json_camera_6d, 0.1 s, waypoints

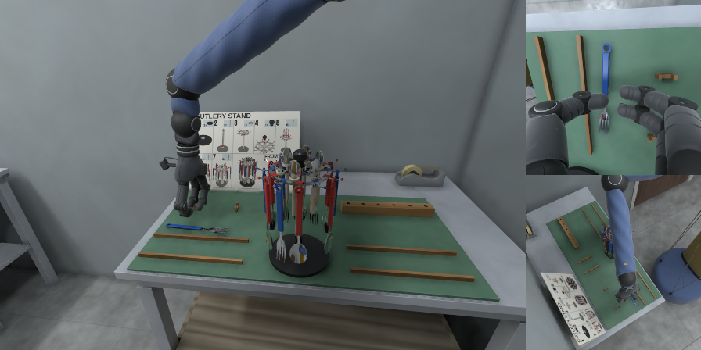R -210 108 807, -3 93 36, 21 -35 91, 13, tips 0 -19 159, 15 17 160, -15 17 160. Base. Camera 504, -5 -89 -44
{"arm": {"position": [-0.210, 0.108, 0.807], "rotation": [-0.977, -0.104, 0.185, 0.210, -0.349, 0.913], "gripper": 0.013, "thumb": [0.000, -0.019, 0.159], "index": [0.015, 0.017, 0.160], "middle": [-0.015, 0.017, 0.160]}, "base": [0.000, 0.000, 0.000]}

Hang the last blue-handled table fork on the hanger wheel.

{"arm": {"position": [-0.225, 0.134, 0.803], "rotation": [-0.976, -0.059, 0.210, 0.217, -0.348, 0.912], "gripper": 0.014, "thumb": [0.000, -0.019, 0.158], "index": [0.015, 0.017, 0.160], "middle": [-0.015, 0.017, 0.160]}, "base": [0.000, 0.000, 0.001]}
